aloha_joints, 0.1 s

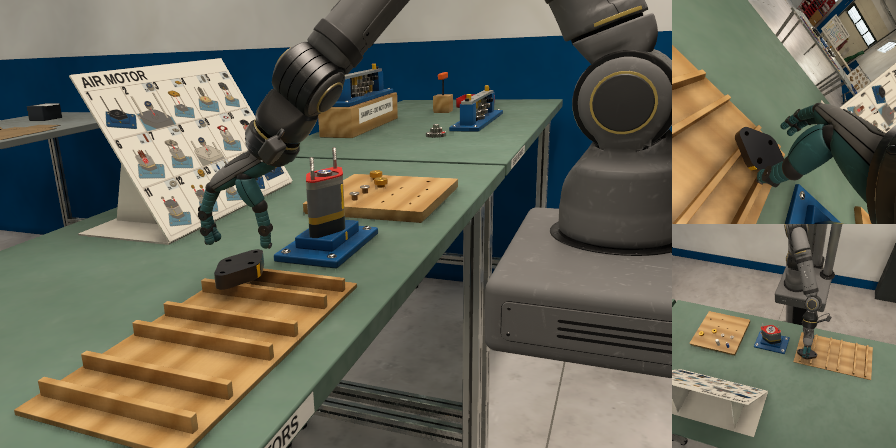R joints 4 20 30 119 -72 23 84, 486 156 66, 0 0 -100, 100 2 0, 65, tips 12 0 105, 18 78 105, 3 78 105. Torso joints 562. Base. Camera 50 783 306, 41 -86 -29, -91 -42 -5
[0.070, 0.350, 0.529, 2.072, -1.264, 0.408, 1.470, 0.80, 0.012, 0.000, 0.105, 0.018, 0.078, 0.105, 0.003, 0.078, 0.105, 0.562, 0.000, 0.000, 0.000]

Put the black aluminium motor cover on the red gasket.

[0.055, 0.378, 0.521, 2.071, -1.338, 0.414, 1.549, 0.80, 0.012, 0.000, 0.105, 0.018, 0.078, 0.105, 0.003, 0.077, 0.105, 0.562, 0.000, 0.000, 0.000]
